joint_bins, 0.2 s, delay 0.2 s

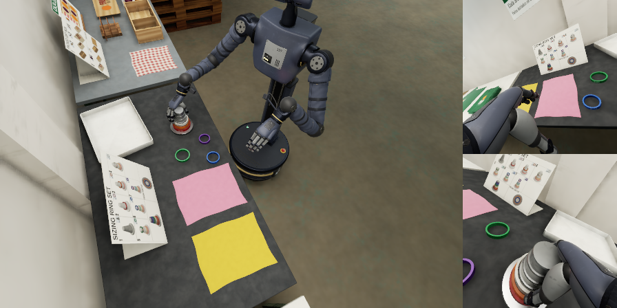R joints 13 32 -10 101 31 -65 33, 566 -286 77, 9 29 -95, 98 -21 2, 83, tips 15 -2 124, 21 96 126, 4 95 125, -13 91 122, -27 91 109. L joints 22 27 -10 130 27 -95 31, 508 200 244, 17 -17 -97, -98 0 -17, 96, tips 15 12 123, 21 -106 124, 4 -106 125, -13 -107 122, -28 -104 102. Torso joints 753. Base. Camera 1117 493 1159, -44 -31 -85, -64 77 5

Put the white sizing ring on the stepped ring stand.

128 128 128 128 128 128 128 241 128 126 128 128 130 128 128 131 128 128 130 128 128 131 127 128 128 128 128 128 128 128 255 128 128 128 128 128 128 128 128 128 128 128 128 128 128 128 128 128 128 128
